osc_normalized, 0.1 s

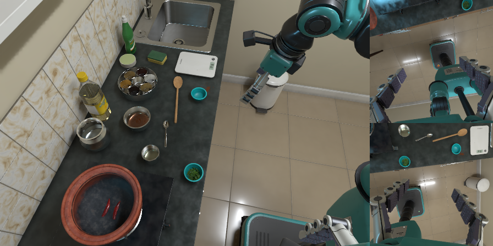R 502 -289 1299, 20 -18 -96, -34 -94 10, 98. L 436 154 1407, 0 -1 -100, 0 -100 1, 116. Camera 598 161 1770, 11 -53 -84, -98 -20 0

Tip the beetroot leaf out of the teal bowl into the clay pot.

[0.039, 0.087, -0.118, -0.018, -0.053, -0.055, -0.69, -0.032, 0.068, 0.014, 0.000, 0.000, 0.000, -1.00]
